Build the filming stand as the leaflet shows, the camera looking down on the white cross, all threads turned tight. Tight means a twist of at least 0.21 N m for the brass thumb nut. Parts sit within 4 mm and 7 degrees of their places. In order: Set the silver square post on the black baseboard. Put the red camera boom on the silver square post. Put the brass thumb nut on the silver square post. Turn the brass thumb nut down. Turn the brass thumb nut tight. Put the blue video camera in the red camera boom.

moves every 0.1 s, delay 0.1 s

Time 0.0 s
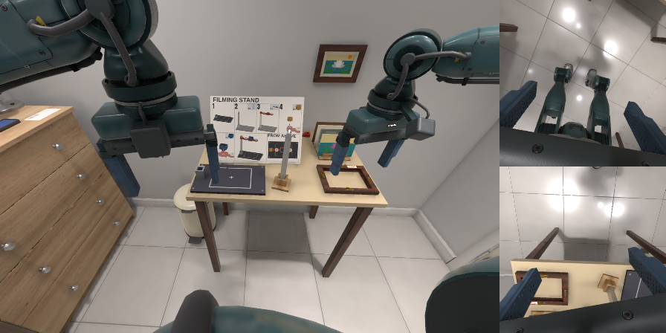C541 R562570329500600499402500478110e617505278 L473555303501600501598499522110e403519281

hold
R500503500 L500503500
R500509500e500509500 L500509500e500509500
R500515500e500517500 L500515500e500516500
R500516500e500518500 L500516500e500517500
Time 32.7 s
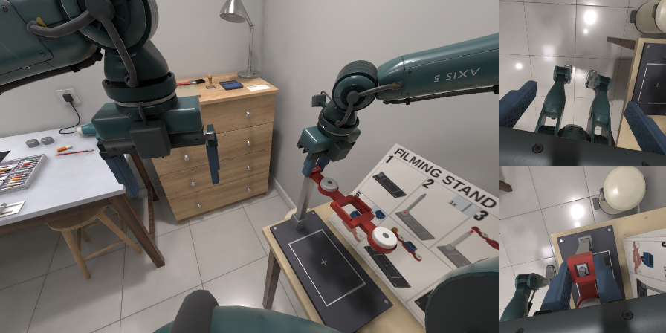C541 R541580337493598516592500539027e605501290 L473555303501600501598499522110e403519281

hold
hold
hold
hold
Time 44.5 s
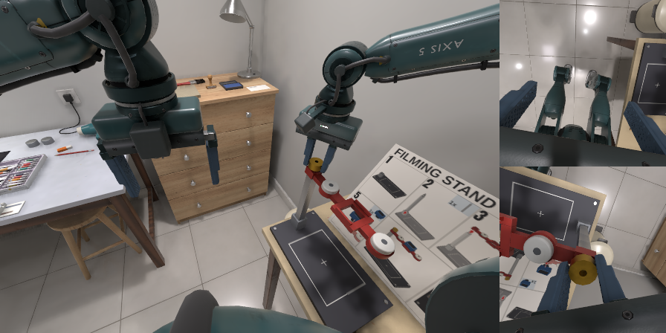C541 R541575336499600501434498575031e599497292 L473555303501600501598499522110e403519281

R499501502500552502500e501501500
R500501502501552502500e501500499
R500501502501552502500e502502500
R500501502501552502500
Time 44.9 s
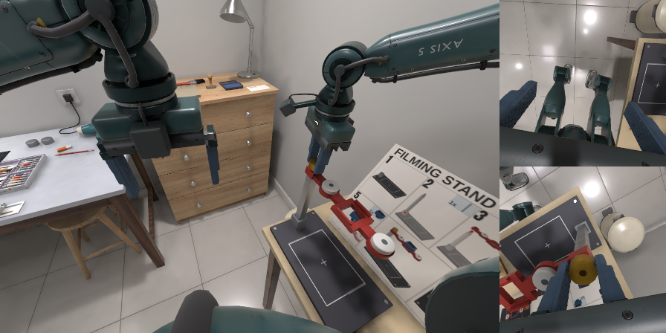C541 R541575336499600501507499600031e599497292 L473555303501600501598499522110e403519281

R500501502501552502500e500500500
R500501502501551501500e501500500
R501501502501551501500e501502500
R501501502501552502500e500500499
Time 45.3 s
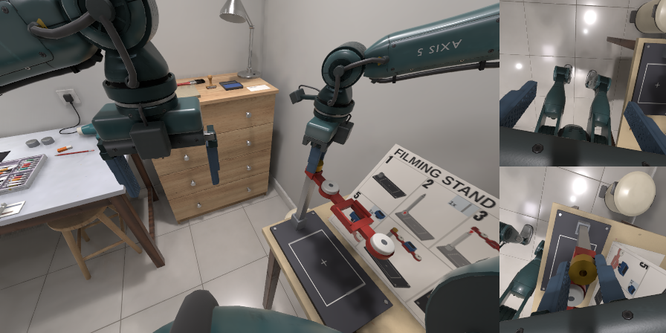C541 R541575337499600502575500566031e599497292 L473555303501600501598499522110e403519281

R501501502501552501500e501501500
R501501502500552501500e500499500
R501501502500552501500e501502501
R501501501501551501500
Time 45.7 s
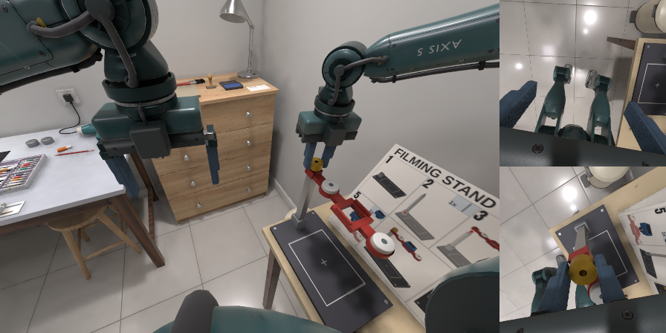C541 R542575337500600501600501493031e599497292 L473555303501600501598499522110e403519281

R502501500501551501500e500499499
R501501500500552501500e502501500
R501501500500552501500e501502500
R501501500500552501500e501501499
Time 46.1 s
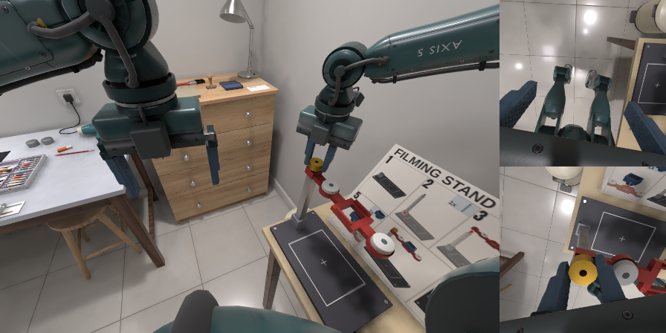C541 R542575337500600502565501424031e599497292 L473555303501600501598499522110e403519281

R501501500500552502500
R500501500500551502500
R500501500500551501500e492488496
R500501500500552501500
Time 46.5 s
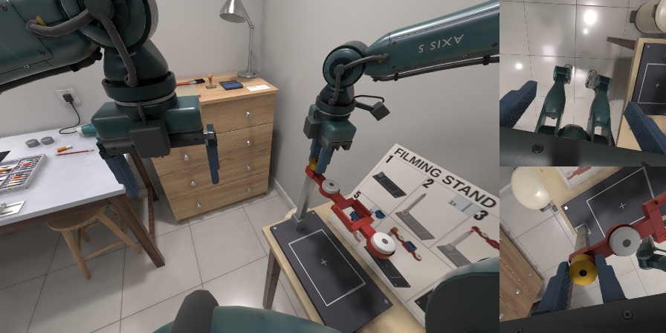C541 R542575336500600501502501400031e597494291 L473555303501600501598499522110e403519281

R500501500500548502500
R500501500501530501500
hold
hold
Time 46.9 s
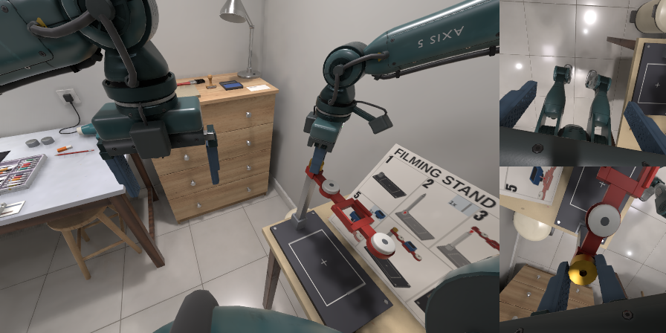C541 R542575336499600500449500414031e593489289 L473555303501600501598499522110e403519281

R500501501501500500500
R500501501501500500511
hold
hold
hold
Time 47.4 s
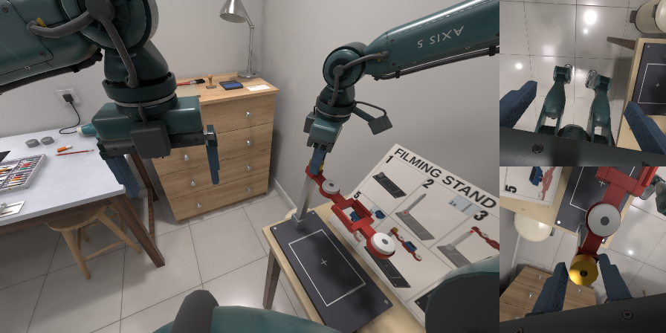C541 R542575336499600501448500414042e593489289 L473555303501600501598499522110e403519281

R500500500500496500500
R500500500500477499500
R500500501501458499500
R500500501501449499500e516520507
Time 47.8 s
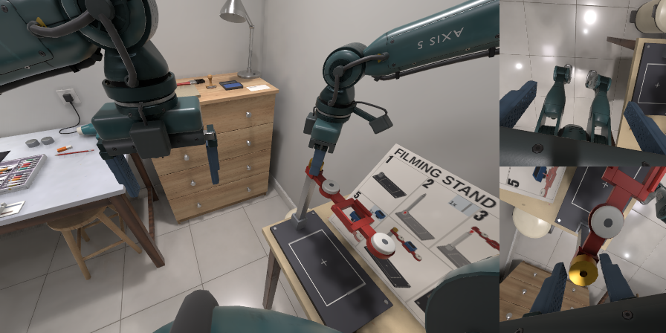C541 R542575336500600501462501408042e594490290 L473555303501600501598499522110e403519281

R500500501501447499500e517524509
R500500501501448499500
R499500501501448498500e507513505
R499500500500447498500
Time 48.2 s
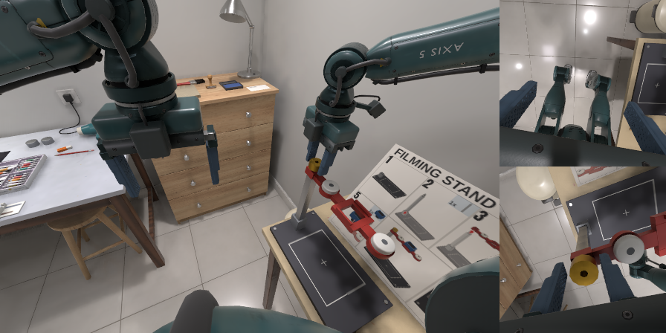C541 R542576337499600502548502412042e601500293 L473555303501600501598499522110e403519281

R500500501500447498500
R500499501501448499500e506510502
R499499500501448499500
R499500499501447499500
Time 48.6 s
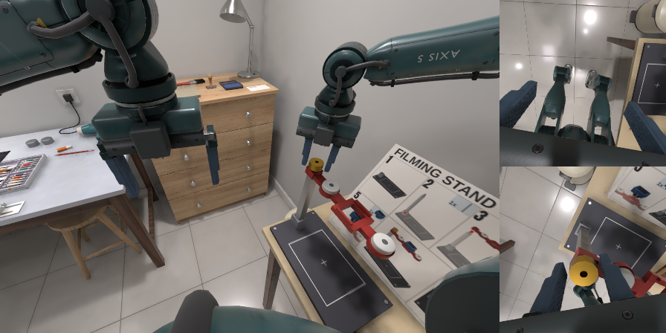C541 R542575337500600502593501464042e602503294 L473555303501600501598499522110e403519281

R499500499501447498500
R499500500501447498500
R500500500500448499500
R500500500500448499500
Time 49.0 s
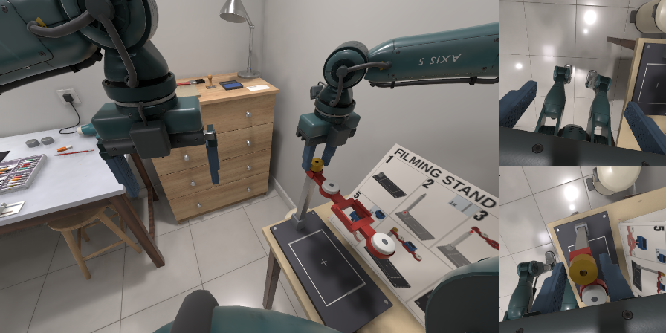C541 R541575337499600503590499543042e604505295 L473555303501600501598499522110e403519281

R500500500501447498500e504509502
R500500499501447498500
R500500499500447499500
R500500500500447499500
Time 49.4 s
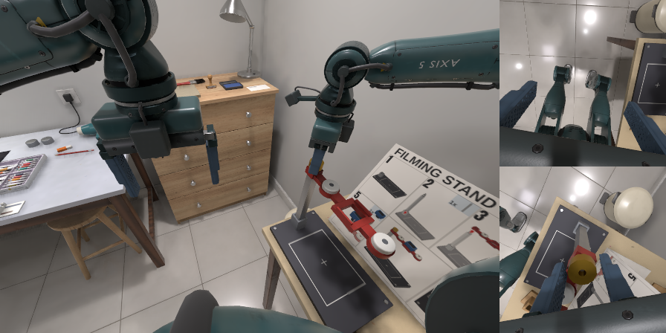C541 R541575336499600503523498597042e605509295 L473555303501600501598499522110e403519281

R500500500501448499500
R500500500501448498500
R500500500501447498500e498497500
R500500500501447499500
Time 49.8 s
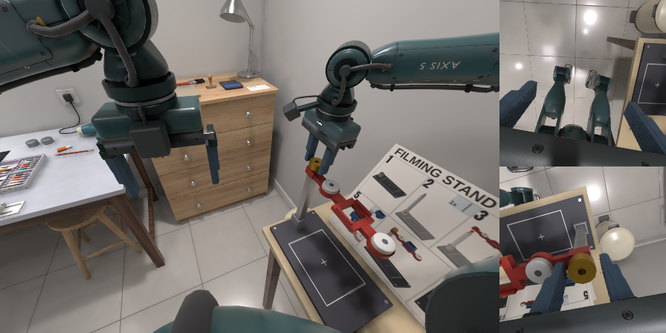C541 R542575336498600502454497589042e606510296 L473555303501600501598499522110e403519281

R500499500500447499500
R500500500500447498500
R500500500501451498500e498497500
R500500500501470499500
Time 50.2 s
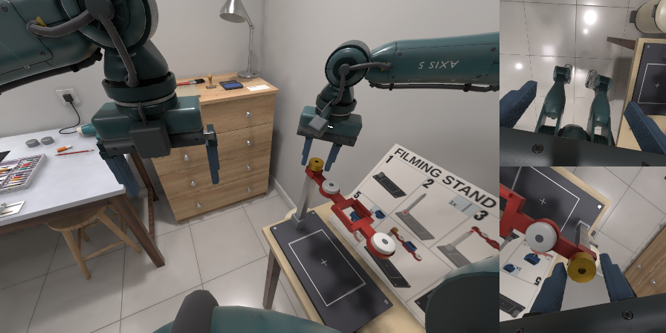C541 R541575336498600501402498519042e605510296 L473555303501600501598499522110e403519281

R500500500500490500500
R500500500
hold
R500500500500500500460
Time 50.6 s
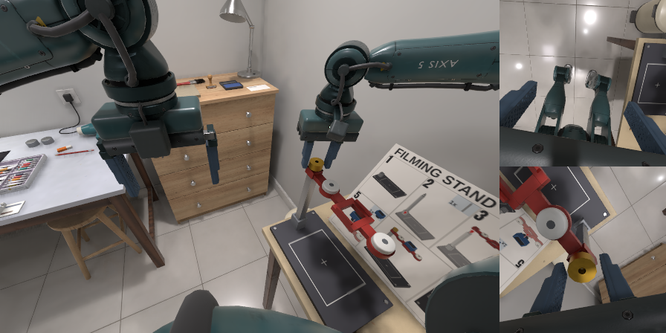C541 R542575336498600501400498502042e605509296 L473555303501600501598499522110e403519281

R500500500500500500460
R500500500500500500460
hold
R500500500500504500500
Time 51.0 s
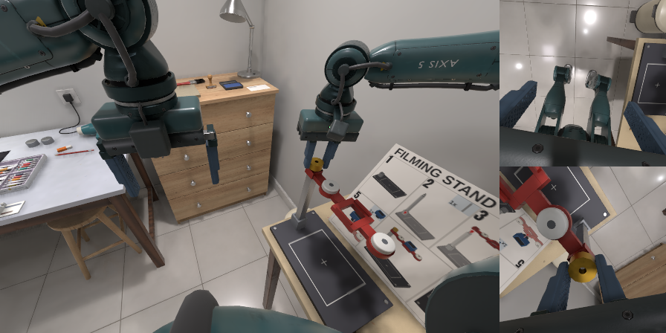C541 R542575336498600501400498501031e605509296 L473555303501600501598499522110e403519281

R500500500500522501500
R500500500499541501500
R500500500499550501500
R500500500500551502500e498494498
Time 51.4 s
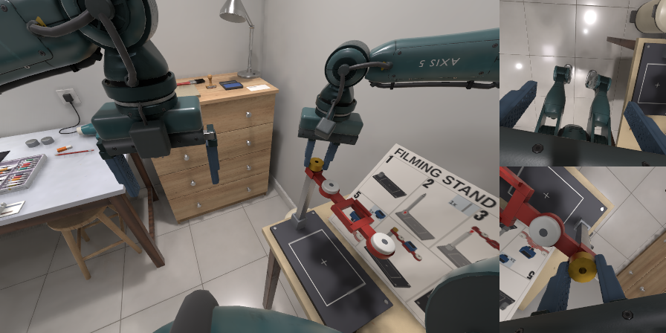C541 R542575336499600501410498543031e604507295 L473555303501600501598499522110e403519281

R500500500500551502500
R500500500500552502500
R499500501500552502500e498494497
R499500501500551502500
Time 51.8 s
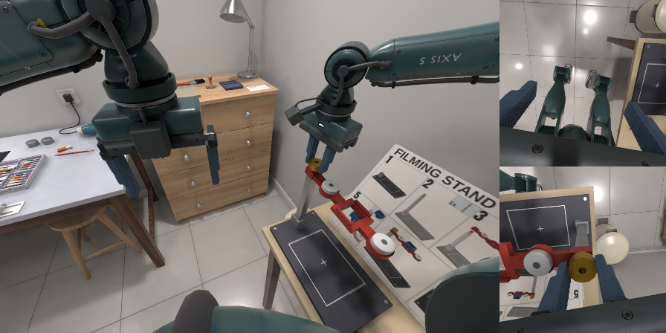C541 R542575336499600502466498594031e603504294 L473555303501600501598499522110e403519281

R500500501500551502500
R500500501501552502500
R499500501501552502500e497491496
R499500501501552502500
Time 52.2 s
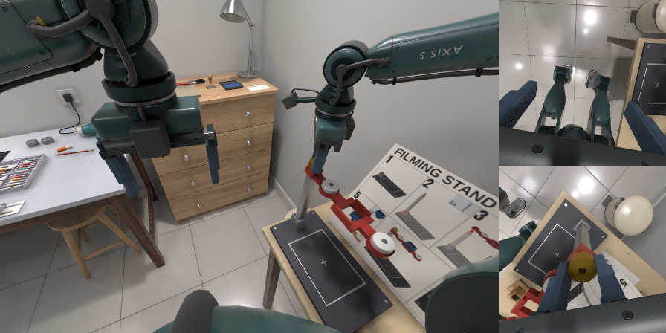C541 R542575336499600501543499590031e600499293 L473555303501600501598499522110e403519281

R500500501501552502500
R500500501501551501500e498495498
R500500501500551501500e500500500
R500500501500552501500e500500500
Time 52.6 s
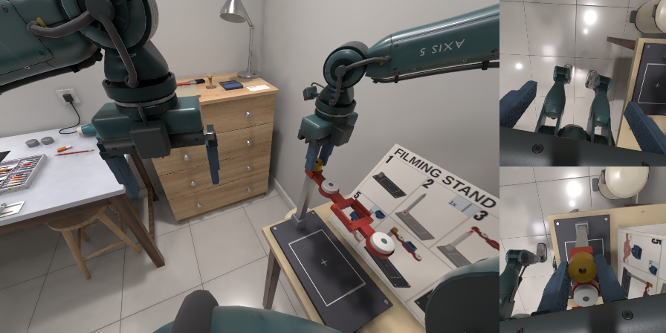C541 R542575336499600502594500533031e599497292 L473555303501600501598499522110e403519281

R500500500500552501500e500499499
R500500500501551501500e499497499
R500500500501551501500e500500500
R500500501500552502500e500500500
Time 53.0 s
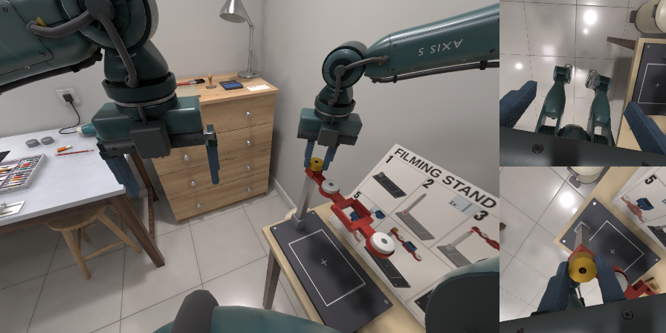C541 R542575336500600502590501457031e599497292 L473555303501600501598499522110e403519281

R500500501500552502500e501501500
R500500501500551502500e501500499
R500500501500552502500e502502500
R500500500500552501500
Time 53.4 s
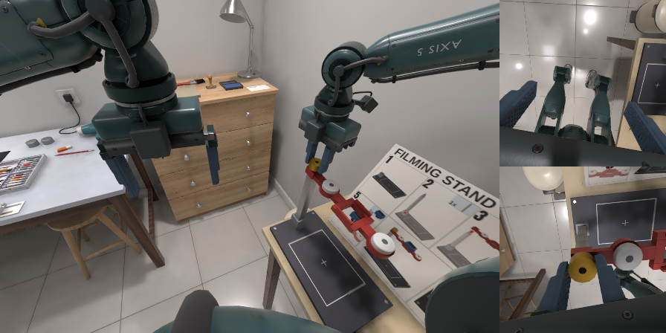C541 R542575336500600501533501406031e598497292 L473555303501600501598499522110e403519281

R500500500501551501500e496492496
R499500500501548501500
R500500501501530501500
R500500501501510501500
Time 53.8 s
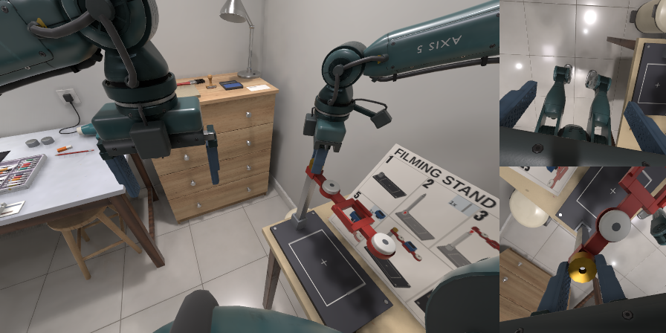C541 R542575336500600500467500405031e596494291 L473555303501600501598499522110e403519281

hold
R500500500501500500500
hold
R500500500501500500511
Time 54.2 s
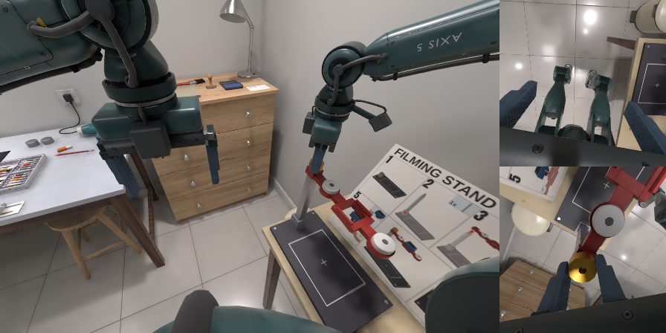C541 R542575336500600501459500409031e596493291 L473555303501600501598499522110e403519281

hold
hold
hold
R500500500500496500500
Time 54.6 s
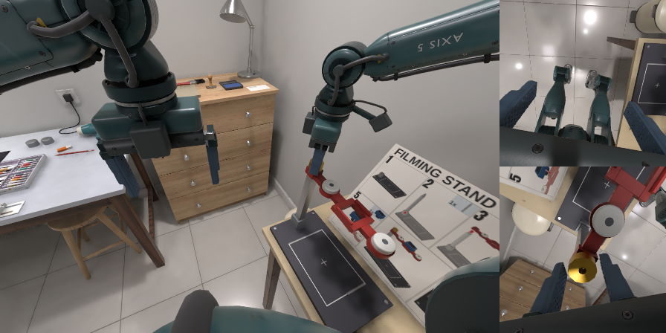C541 R542575336499600501459501409042e596493291 L473555303501600501598499522110e403519281

R500500500500478499500
R500500500501458499500e508511504
R500500501501449499500
R501500501501448499500
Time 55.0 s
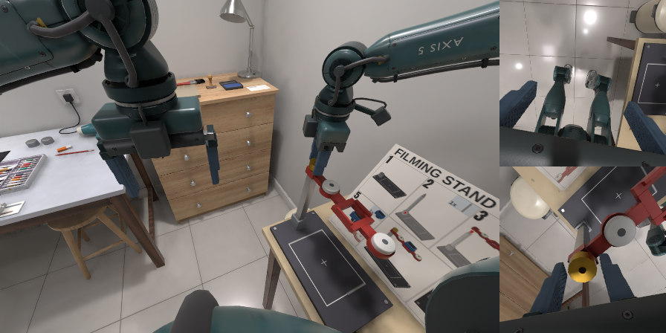C541 R542575336500600502511502401042e599497292 L473555303501600501598499522110e403519281

R500500500501447498500e507512504
R500500499500447498500
R500500500500448498500
R500500501501448499500e506511503
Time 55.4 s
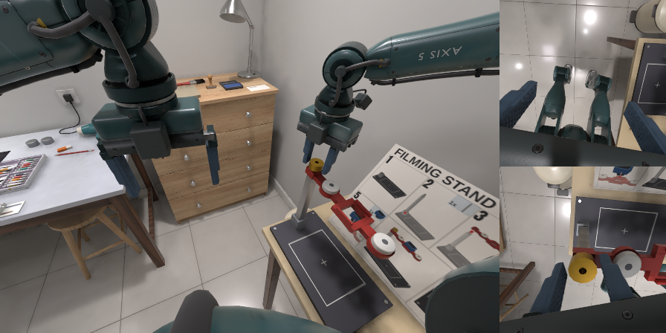C541 R542575336500600502573501431042e601500293 L473555303501600501598499522110e403519281

R500500500501447499500
R500501500501447499500
R500500500501447498500e503509503
R500500500500448498500
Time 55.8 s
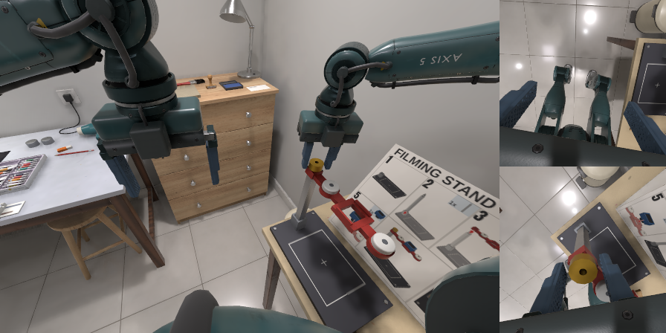C541 R542575336500600503599500515042e604505294 L473555303501600501598499522110e403519281

R500500500500448499500
R500500500501447499500e504509502
R499500500501447499500
R500500500500448498500
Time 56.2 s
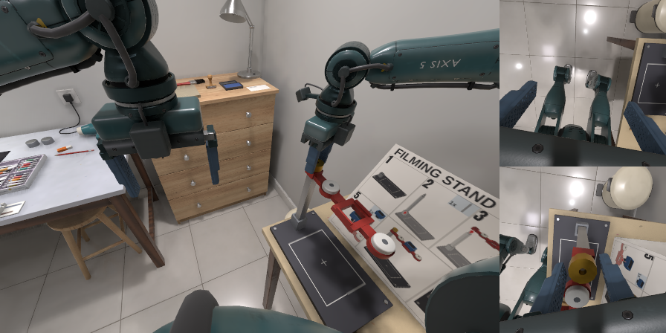C541 R542575336499600503565499576042e605508295 L473555303501600501598499522110e403519281

R500500500501448498500e502507502
R500500500501447499500e501502500
R500500500500447499500
R499500500501447499500
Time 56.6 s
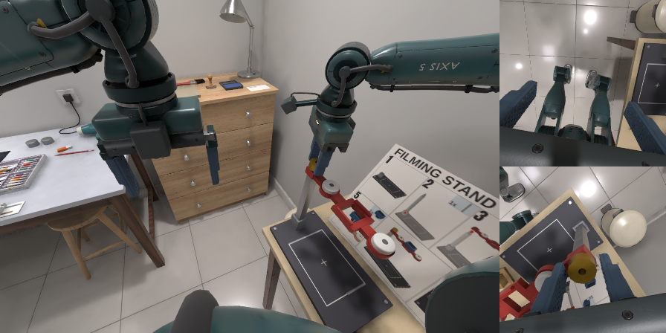C541 R542575336498600502491497600042e606510296 L473555303501600501598499522110e403519281

R500500500501447498500
R501500500501448498500e498497500
R500500500500448499500
R499500500500447499500
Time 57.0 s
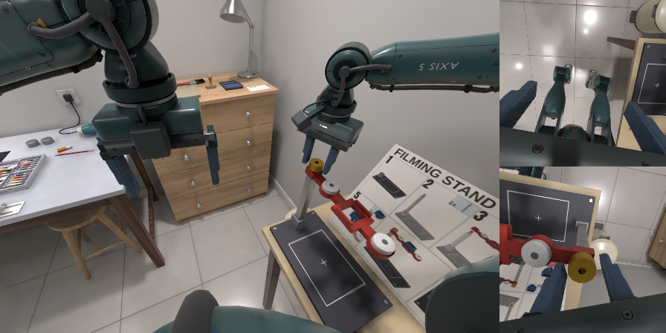C541 R542575336498600502422497563042e606510296 L473555303501600501598499522110e403519281

R500500500501447498500e499499500
R501500500501451498500
R500500500500470499500
R500500500500490500500
